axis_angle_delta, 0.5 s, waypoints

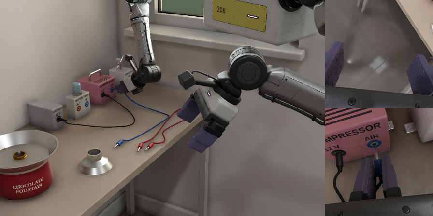R 96 -626 59, 23 -81 -53, -96 -27 0, 12. L 480 255 333, 46 -40 -79, -46 -87 18, 94. Base. Camera 1053 905 769, -55 -73 -41, -79 61 -2

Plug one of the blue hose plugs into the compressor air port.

right position: 0.6 -1.9 0.1; rotation: -0.46 0.42 -0.79 0.4; gripper: 0.0
left position: 0.0 0.0 0.0
base: 0.0 0.0 0.0
